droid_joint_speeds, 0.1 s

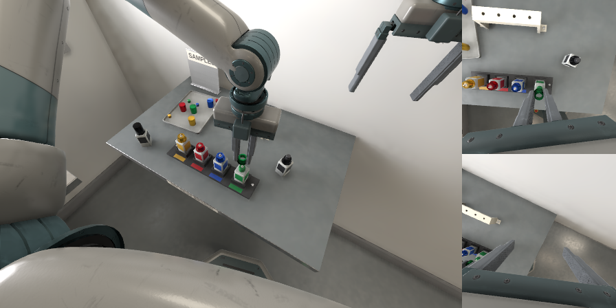R joints 120 42 -103 101 -68 93 -124, 583 -244 268, 0 0 -100, 0 -100 0, 128. L joints 118 21 -111 131 104 -66 99, 406 55 129, 0 1 -100, -7 -100 -1, 23. Torso joints 672. Base. Camera 126 16 537, 56 14 -81, 25 -97 0

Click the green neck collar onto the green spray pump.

[0.00, 0.01, 0.00, 0.00, 0.00, 0.00, 0.00, 0.00, -0.03, -0.02, -0.01, 0.00, -0.04, 0.01, 0.03, 1.00, 0.000, 0.000, 0.000, 0.00]
